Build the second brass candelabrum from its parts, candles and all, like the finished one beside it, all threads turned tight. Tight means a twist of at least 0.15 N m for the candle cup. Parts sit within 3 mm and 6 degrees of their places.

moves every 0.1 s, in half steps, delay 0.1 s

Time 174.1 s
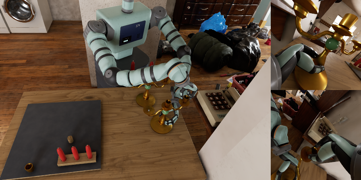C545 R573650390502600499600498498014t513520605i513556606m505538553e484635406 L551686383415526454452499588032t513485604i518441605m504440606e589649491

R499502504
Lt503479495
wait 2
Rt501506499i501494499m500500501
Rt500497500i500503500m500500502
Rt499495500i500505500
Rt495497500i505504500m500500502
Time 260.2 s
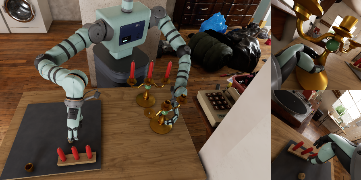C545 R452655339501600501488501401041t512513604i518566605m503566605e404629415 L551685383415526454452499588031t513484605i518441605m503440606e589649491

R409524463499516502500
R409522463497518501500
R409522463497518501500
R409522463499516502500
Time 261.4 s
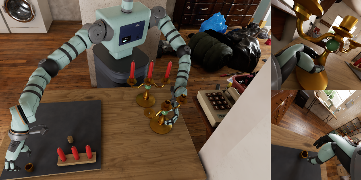C545 R404675318500600500460500408041t512513604i518566605m503566605e406635414 L551686383415526454452499588031t513484605i518442605m503440606e589649491

hold
hold
Rt501497501i499504501m500496499
Rt501491501i498511501m500485491
Rt500483500i496517500m501475476
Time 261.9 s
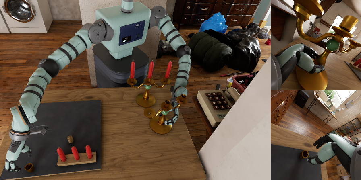C545 R404675318500600500460500408042t512511605i518568606m504564604e407635414 L551686383415526454452499588031t513484605i518442605m503440606e589649491

Rt500480498i495517498m502475464
Ri496513497m502486469
Rm501495480
Rm500499492
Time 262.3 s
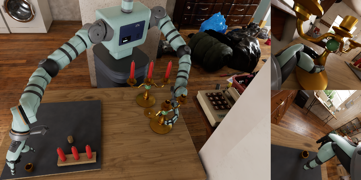C545 R404675318500600500460500408058t513492604i513587604m505538568e407635414 L551686383415526454452499588031t513484605i518442605m503440606e589649491

Rm500499496
hold
R501500503t500508501i500498501
R502516501t500513501i500492501
R504534501t500516501i500489501
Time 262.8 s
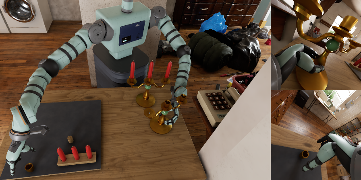C545 R404675318500600500460500408059t513491603i513589604m505537562e407635414 L551686383415526454452499588031t513484605i518442605m503440606e589649491

R504542501t500514501i500489501
R501544503t500512500i500488500
R501536503t500507500i500488500
R501524503t500505499i500496500
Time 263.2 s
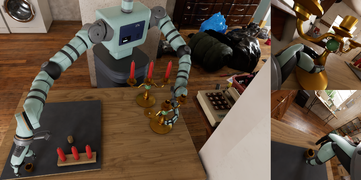C545 R405684318500600500460500408035t513508605i513575605m505536562e409639414 L551686383415526454452499588031t513484605i518442605m503440606e589649491

R501510503t501514498i501489499m500500498
Rt500498500i500499500m500501500
Rt501508499i501487498m500500499
Rt500494501i500502501m500500501
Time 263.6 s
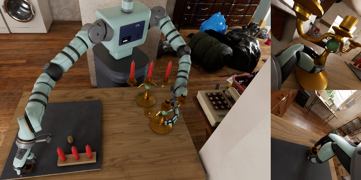C545 R405688318500600500460500408020t513518604i513565605m505537561e410641414 L551686383415526454452499588031t513484605i518442605m503440606e589649491

Ri500502500
hold
hold
R503494503
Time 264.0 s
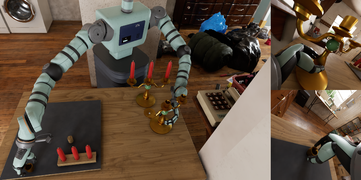C545 R405688318500600500460500408025t513513605i513565605m505537562e410641414 L551686383415526454452499588031t513484605i518442605m503440606e589649491

hold
hold
hold
Rt500506500i500495500
hold
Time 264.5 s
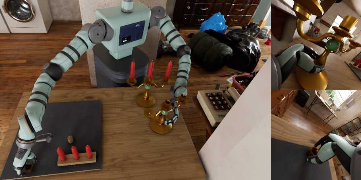C545 R405688318500600500460500408026t513513605i513566605m505537562e410641414 L551686383415526454452499588031t513484605i518442605m503440606e589649491

hold
Rt500505500i500496501
Rt500505500i500496501
Ri500496500
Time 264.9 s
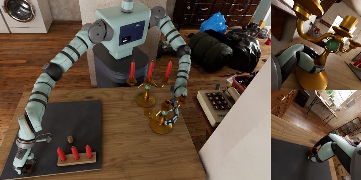C545 R405688318500600500460500408017t513519605i513561606m505537562e410641414 L551686383415526454452499588031t513484605i518442605m503440606e589649491

Rt500500499i500493500
Rt500502499i500496499 Lt496481495m501509496
Rt500506498i500493498m500500499
Rt501512497i501491497m500500497
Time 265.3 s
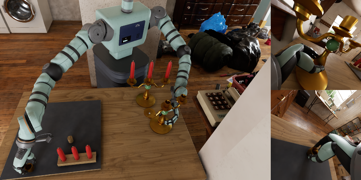C545 R405688318500600500460500408015t513519604i513557606m505537562e410641414 L551686383415526454452499588031t513484605i518442605m504440605e589649491

hold
Ri501491498m500500497
Rm500500497
Rt500510498
